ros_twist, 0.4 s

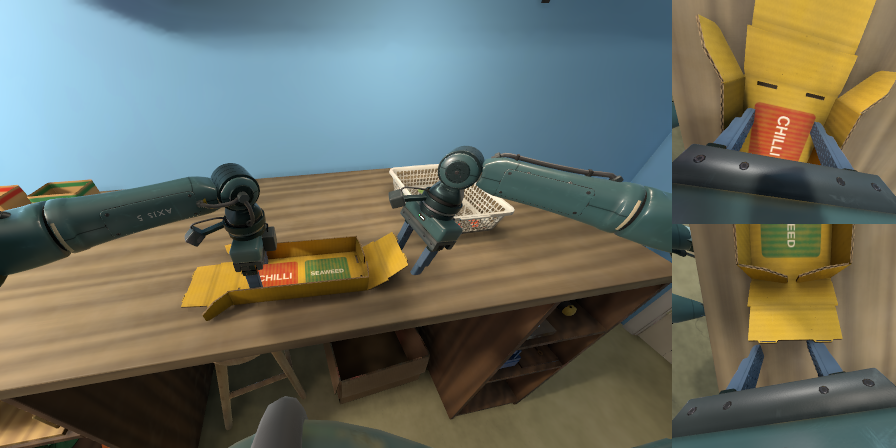R 454 -231 39, 3 25 -97, 98 16 7, 60. L 481 79 15, 0 -1 -100, 100 -4 0, 78. Base. Head -10 38. Camera 112 -16 417, 78 -14 -61, -18 -98 0

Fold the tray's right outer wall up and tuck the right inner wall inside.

right_twist: {linear: {x: -0.017, y: 0.092, z: 0.063}, angular: {x: -0.21, y: -0.56, z: 0.66}}
right_gripper: {position: 0.060}
left_twist: {linear: {x: 0.000, y: 0.000, z: 0.000}, angular: {x: 0.00, y: 0.00, z: 0.00}}
left_gripper: {position: 0.078}
cmd_vel: {linear: {x: 0.000, y: 0.000}, angular: {z: 0.000}}
head: {pan: 0.00, tilt: 0.00}
